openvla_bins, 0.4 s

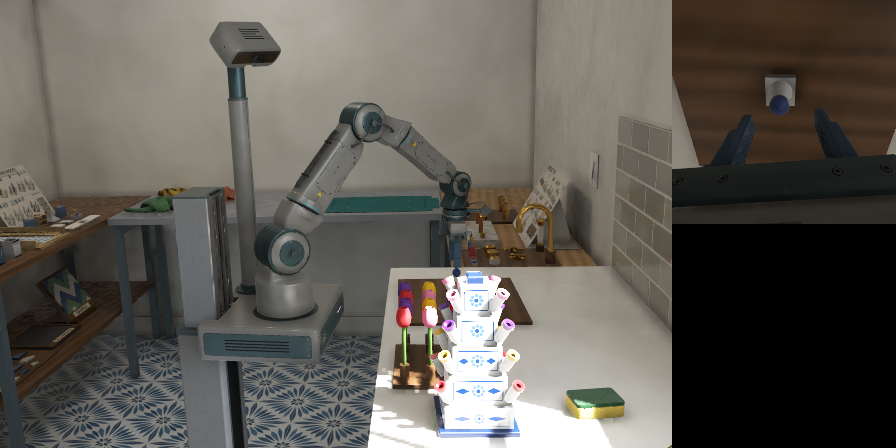R 342 103 2022, 4 97 23, 1 23 -97, 62. Base. Camera 1608, -4 -97 -23

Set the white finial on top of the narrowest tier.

131 134 131 128 136 130 144 128 128 128
